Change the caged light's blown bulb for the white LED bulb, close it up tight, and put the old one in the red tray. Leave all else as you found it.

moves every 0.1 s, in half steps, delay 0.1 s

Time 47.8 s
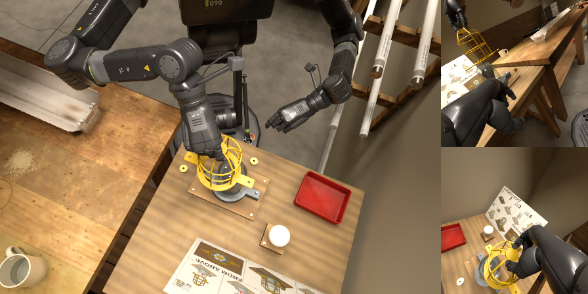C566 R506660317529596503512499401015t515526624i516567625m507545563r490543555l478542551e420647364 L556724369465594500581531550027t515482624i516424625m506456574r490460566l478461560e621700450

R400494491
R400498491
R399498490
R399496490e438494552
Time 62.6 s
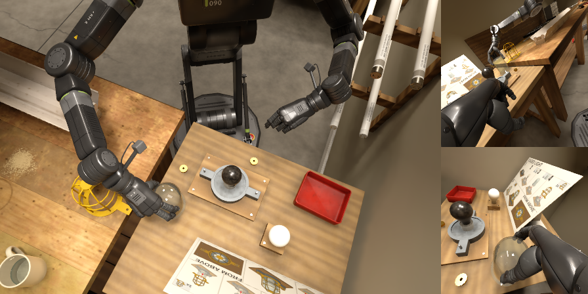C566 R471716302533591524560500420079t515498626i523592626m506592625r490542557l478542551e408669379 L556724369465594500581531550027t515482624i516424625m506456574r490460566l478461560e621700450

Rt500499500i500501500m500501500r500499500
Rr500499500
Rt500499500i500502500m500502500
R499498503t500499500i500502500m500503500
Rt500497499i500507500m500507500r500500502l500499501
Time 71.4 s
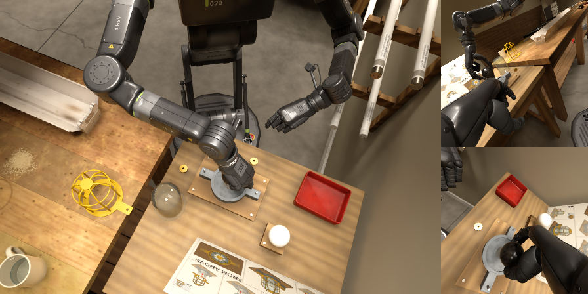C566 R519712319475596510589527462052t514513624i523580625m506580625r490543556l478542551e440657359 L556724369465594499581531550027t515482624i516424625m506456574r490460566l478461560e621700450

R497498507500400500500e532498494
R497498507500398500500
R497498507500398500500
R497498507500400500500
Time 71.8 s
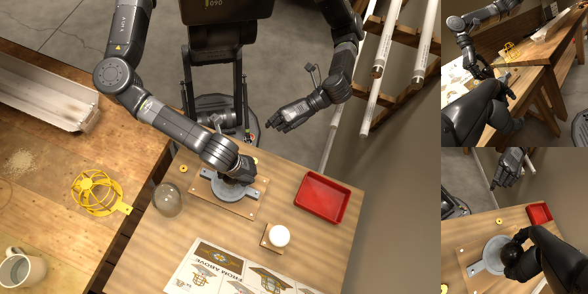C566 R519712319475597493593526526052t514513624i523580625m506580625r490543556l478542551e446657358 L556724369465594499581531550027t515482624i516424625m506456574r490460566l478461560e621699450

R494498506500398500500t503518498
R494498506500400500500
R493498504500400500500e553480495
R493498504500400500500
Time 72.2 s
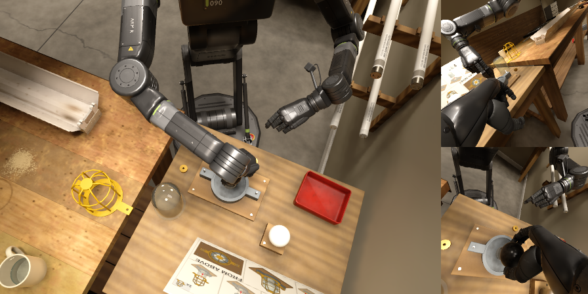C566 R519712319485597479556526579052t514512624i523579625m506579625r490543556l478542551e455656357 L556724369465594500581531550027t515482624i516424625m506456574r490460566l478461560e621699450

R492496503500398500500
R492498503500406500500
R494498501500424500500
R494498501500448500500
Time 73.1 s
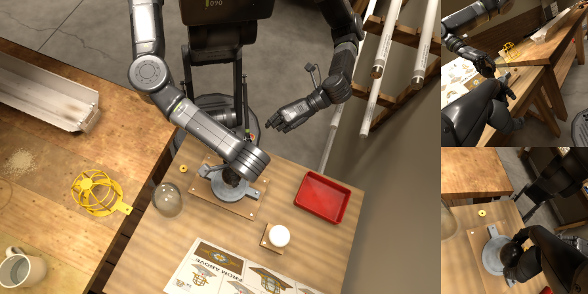C566 R519711319506597475480526595052t515512624i523579625m506579625r490543556l478542551e466652357 L556724369465594500581531550027t515482624i516424625m506456574r490460566l478461560e621700450

Rt500499500i500501500m499500500
Rt500499500m500501500
Rt500499500i500502500m500502500
R498498501t500498500i500502500m500503500
Rt501496500i500505500m500505500
Rt501497500r500499502l500499501
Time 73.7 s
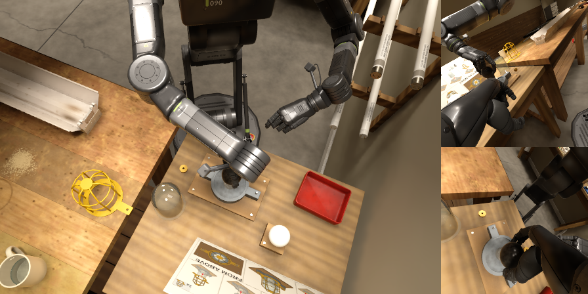C566 R518711319506597475480526595059t515509625i523582626m506582625r490543556l478542551e466652357 L556724369465594500581531550027t515482624i516424625m506456574r490460566l478461560e621700450

R498498501500502500500t500499500r500498506l501498505
R499498503500518500500r500499504l500499504
R499498503500542500500t500501500r500498506l500499503
R501498502498574501500t500501500r500499505l501498503e476504499
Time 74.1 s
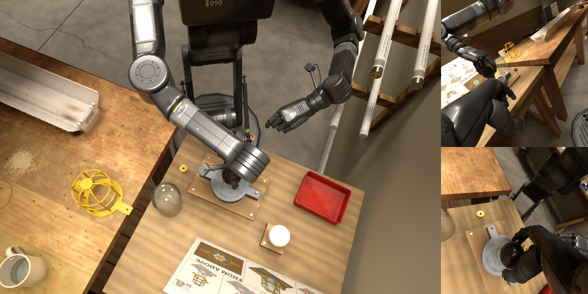C566 R519711319504597475487526596064t515507624i523586625m506585625r490541560l478540555e467653357 L556724369465594499581531550027t515482624i516424625m506456574r490460566l478461560e621700450

R500498500498600501500r500499505
R503496501499614498500r500500502l501499502
R502498499501620497500r500500501
R502498499501620497500l500501501e434512503
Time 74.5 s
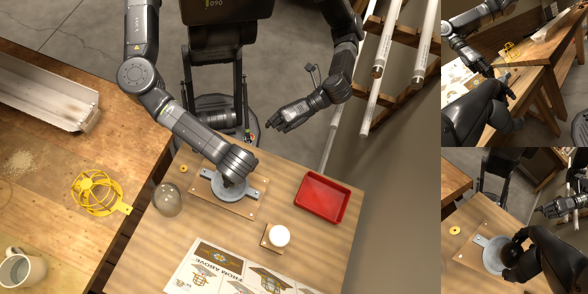C566 R519711319487596477549526583063t515508624i523586625m506585625r490540565l479538558e460655357 L556724369465594500581531550027t515482624i516424625m506456574r490460566l478461560e621700450

R501498497500622500500
R501496497500622500500l500501501
R499498498499622498500
R499498498499622498500e446494508
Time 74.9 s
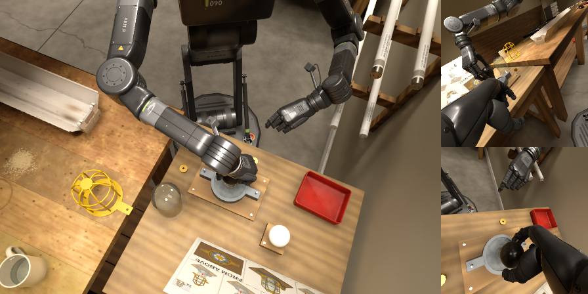C566 R519711319474596494594527521063t515508624i523586625m506585625r490540566l478539559e448656358 L556724369465594499581531550027t515482624i516424625m506456574r490460566l478461560e621700450

R496498498499622498500
R498496497499620498500
R496498498499620498500
R496498498502620499500
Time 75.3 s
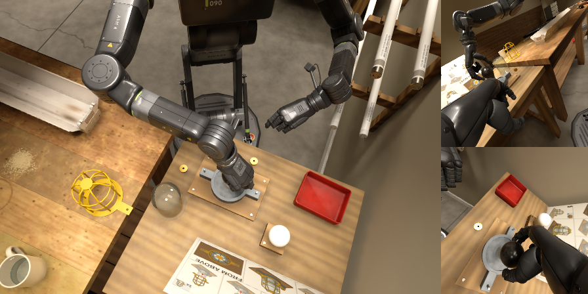C566 R519711319478597514580526446063t515508624i523586625m506585625r490540566l478539559e439655359 L556724369465594500581531550027t515482624i516424625m506456574r490460566l478461560e621700450

R494498499502622499500
R496498500500622500500e529498494
R496498500500622500500
R494496501500622500500
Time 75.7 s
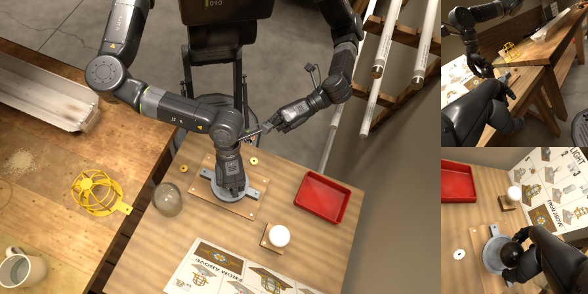C566 R518712319496596526516526405063t515508624i523586625m506585625r490540566l478539559e441656359 L556724369465594500581531550027t515482624i516424625m506456574r490460566l478461560e621700450

R495498503500622500500
R495498503500602500500e549508495
R496500505501578502500
R495498503501546502500
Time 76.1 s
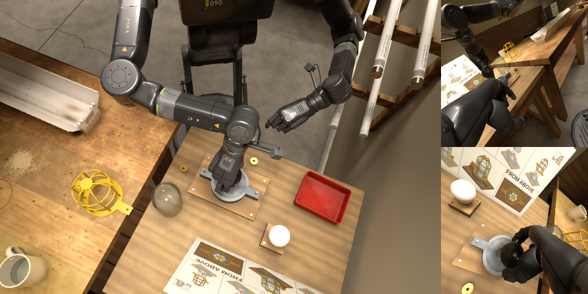C566 R518711318515597522447526419063t515508624i523586625m506585625r490540566l478539559e450658358 L556725369465594500581531550027t515482624i516424625m506456574r490460566l478461560e621700450

R498498504501522502500
R497498502
R498498504500500500500
hold
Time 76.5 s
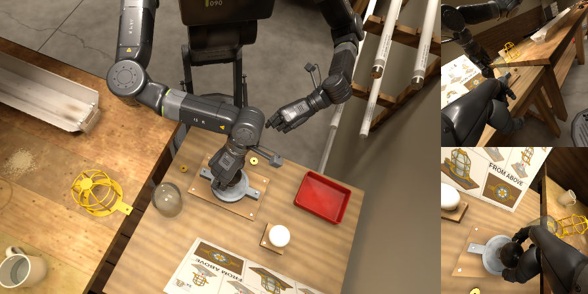C566 R518711319517597520435526429063t515508624i523586625m506585625r490540566l478539559e453658358 L556724369465594500581531550027t515482624i516424625m506456574r490460566l478461560e621700450

hold
Rt500504500i500496500m500496500
Rt500505500m500495500
Ri500495500m500495500
Rt500504500i500495500m501495500
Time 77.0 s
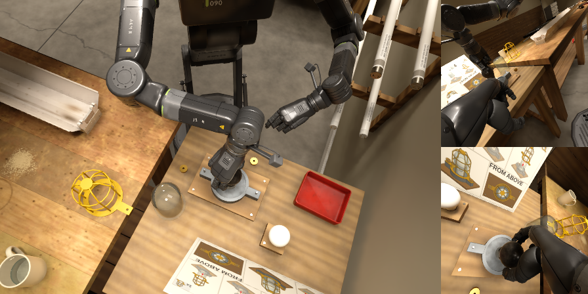C566 R518711319517597520435526428057t515511625i523583625m506582625r490540566l478539559e453658358 L556724369465594500581531550027t515482624i516424625m506456574r490460566l478461560e621700450

R498498501t500499500m501500500
Rt500505500i500498500m500498500
Rt500513499i500496500m500495499r500500497l501500498
Rt501519498i500493499m500491498
R498498501500492500500r500500497l501501497
R498500501499476498500t501518498i499490499m500490498r500500497
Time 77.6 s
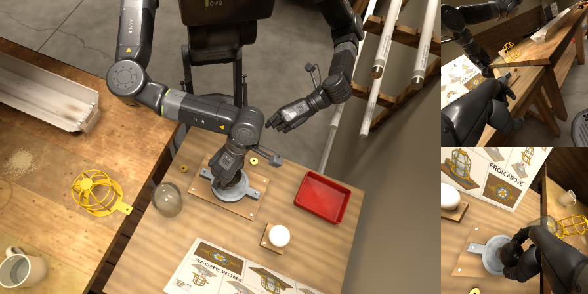C566 R518711319517597520435526428053t515513625i524581626m506581625r490540564l479539558e453658358 L556724369465594499581531550027t515482624i516424625m506456574r490460566l478461560e621700450

R499500498499452498500t501518497l501500498
R502500499500426500500i499491499r500500497l500500498
R503498501500408500500l500500498e461486501
R503498501500400500500r500501497l500500498
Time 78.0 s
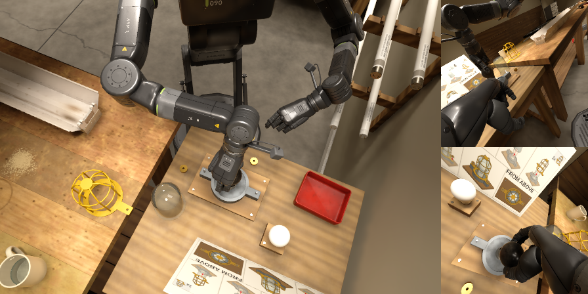C566 R518711318511597524459526413052t515513624i524580625m506580625r490540561l479540555e449657358 L556724369465594500581531550027t515482624i516424625m506456574r490460566l478461560e621700450

R503498501499400498500
R504498502499400498500t502519498r500501498l500501498
R502498503499400498500e472492504
R503498505500398500500
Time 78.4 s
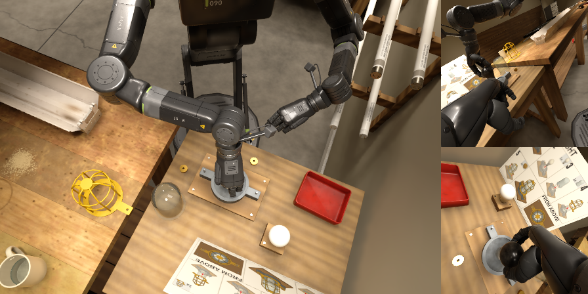C566 R519711318494596526522526406052t515513624i524580625m506580625r490541558l479540552e442656358 L556724369465594500581531550027t515482624i516424625m506456574r490460566l478461560e621700450

R501498506500400500500m499491498r500501499l500501499
R501498506500400500500
R501498506500398500500
R500498507499400498500t502518497r499501499
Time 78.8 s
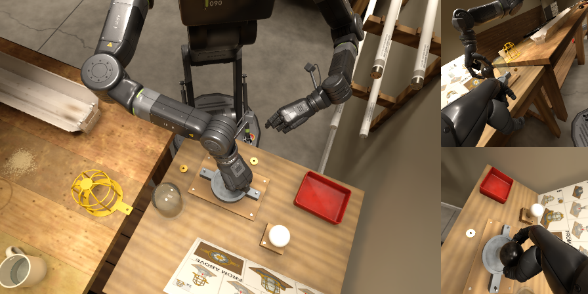C566 R519711318479596516576527441052t516513625i524580625m506580625r490542557l478541551e439655359 L556724369465594500581531550027t515482624i516424625m506456574r490460566l478461560e621700450

R500498507499398498500
R498498508500398500500
R498498508500398500500e542496492
R497498507500398500500
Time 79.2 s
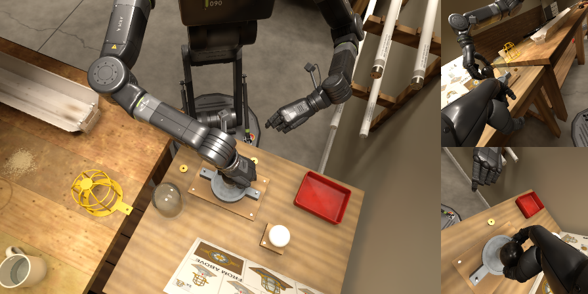C566 R519711319474597500596526502052t516513624i523580625m505580625r490542556l478542551e444656358 L556724369465594500581531550027t515482624i516424625m506456574r490460566l478461560e621700450

R496498505500400500500
R494498506500398500500
R494498506500400500500
R493498504500400500500
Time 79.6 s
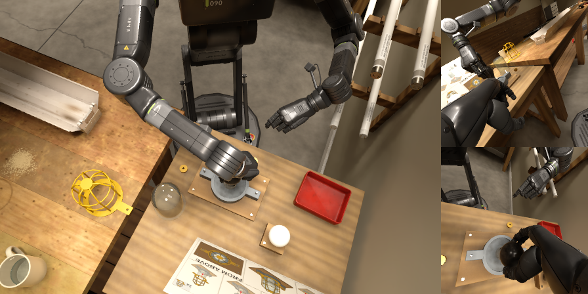C566 R519711319480597483574526562052t516513624i523580625m505580625r489542556l478542551e453655357 L556724369465594499581531550027t515482624i516424625m506456574r490460566l478461560e621700450

R493498504500400500500e551482499
R493498504500398500500
R492498503500406500500
R494498501500424500500t500519497m501491498r500501500
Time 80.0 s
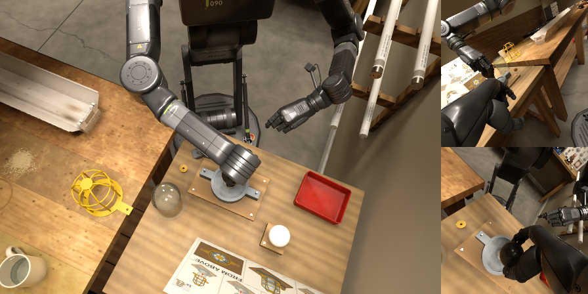C566 R519711319495597475518526595052t516513624i523580625m505580625r489542556l478542551e463653357 L556724369465594500581531550027t515482624i516424625m506456574r490460566l478461560e621700450

R494498501500448500500
R496500500500474500500
hold
hold
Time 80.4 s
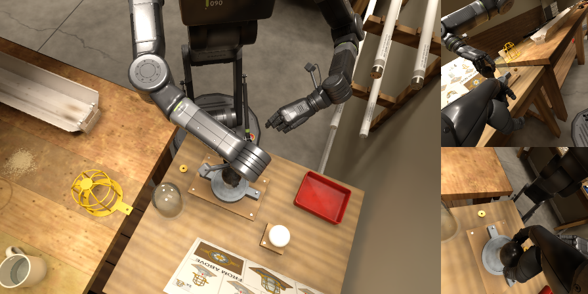C566 R519711319506597475480526595052t515513624i524580625m506580625r490543556l478542551e467652357 L556724369465594500581531550027t515482624i516424625m506456574r490460566l478461560e621700450

Rt501516498i499493499m500492498
Rt500507500i500497500m500497500
R497498502t500499500i500501500m500501500
Rt500499500i500501500
Rt500499500i500502500m500502500
Rt500498500i500502500m500502500
Rt500496500i500504500m500504500
Rr500500503l500499501
